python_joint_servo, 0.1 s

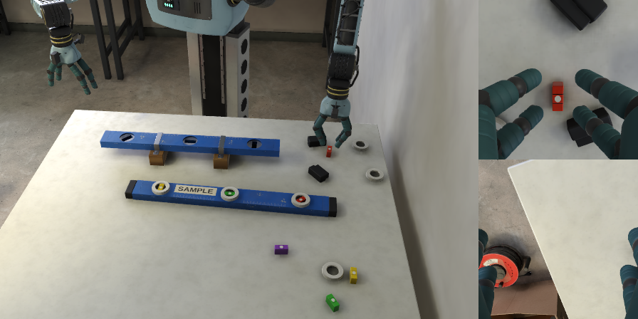R joints 56 57 -55 117 -104 103 140, 422 -229 158, 0 0 -100, -6 100 0, 112, tips 19 -66 131, 19 66 131, -19 66 131, -19 -66 131. L joints 26 124 -78 118 104 -25 93, 247 546 68, 20 4 -98, 20 -98 0, 27, tips 19 21 131, 19 -21 131, -19 -21 131, -19 21 131. Torso joints 640. Base. Camera 1394 787 929, -70 -33 -63, -42 91 0
right.servo_j([0.976, 0.988, -0.962, 2.046, -1.817, 1.792, 2.439])
right.gripper.move(0.112)
right.move_thumb(0.019, -0.066, 0.131)
right.move_index(0.019, 0.066, 0.131)
right.move_middle(-0.019, 0.066, 0.131)
right.move_ring(-0.019, -0.066, 0.131)
left.servo_j([0.462, 2.169, -1.359, 2.058, 1.807, -0.444, 1.615])
left.gripper.move(0.027)
left.move_thumb(0.019, 0.021, 0.131)
left.move_index(0.019, -0.021, 0.131)
left.move_middle(-0.019, -0.021, 0.131)
left.move_ring(-0.019, 0.021, 0.131)
torso.move(0.640)
base.move(0.000, 0.000, 0.000)

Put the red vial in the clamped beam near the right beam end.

right.servo_j([0.976, 0.987, -0.962, 2.046, -1.817, 1.793, 2.439])
left.servo_j([0.435, 2.130, -1.363, 2.037, 1.768, -0.415, 1.652])
left.move_thumb(0.019, 0.022, 0.131)
left.move_index(0.019, -0.022, 0.131)
left.move_middle(-0.019, -0.022, 0.131)
left.move_ring(-0.019, 0.022, 0.131)
